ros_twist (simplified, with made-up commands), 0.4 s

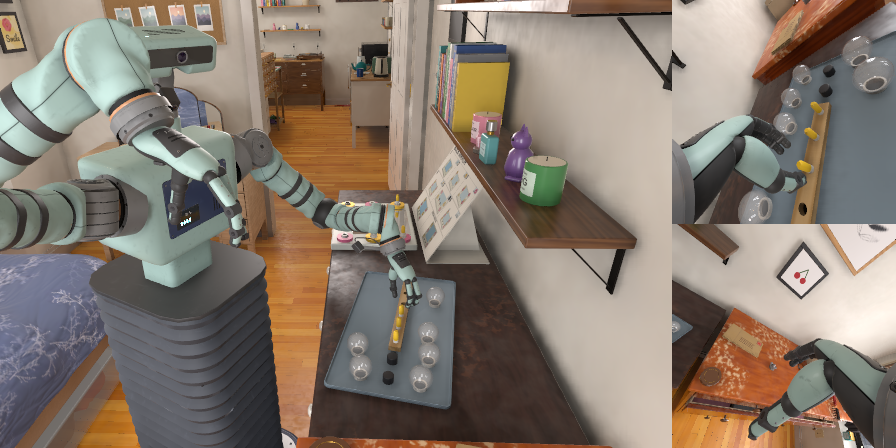R 453 -331 493, 0 0 -100, 100 0 0, 81, tips 13 -10 103, 18 89 104, 3 90 105. L 499 211 68, 0 0 -100, -90 43 0, 37, tips 13 -15 105, 18 -64 106, 3 -64 105. Base. Camera 811 -661 713, -44 79 -43, 88 48 -2

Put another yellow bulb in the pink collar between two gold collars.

right_twist: {linear: {x: 0.000, y: 0.000, z: 0.000}, angular: {x: 0.00, y: 0.00, z: 0.00}}
right_gripper: {position: 0.081}
right_thumb: {thumb_x: 0.000, thumb_y: 0.000, thumb_z: 0.000}
right_index: {index_x: 0.000, index_y: 0.000, index_z: 0.000}
right_middle: {middle_x: 0.000, middle_y: 0.000, middle_z: 0.000}
left_twist: {linear: {x: 0.000, y: 0.001, z: -0.060}, angular: {x: 0.00, y: 0.00, z: 0.00}}
left_gripper: {position: 0.023}
left_thumb: {thumb_x: 0.000, thumb_y: -0.010, thumb_z: 0.000}
left_index: {index_x: 0.000, index_y: 0.018, index_z: 0.000}
left_middle: {middle_x: 0.000, middle_y: 0.014, middle_z: 0.000}
cmd_vel: {linear: {x: 0.000, y: 0.000}, angular: {z: 0.000}}
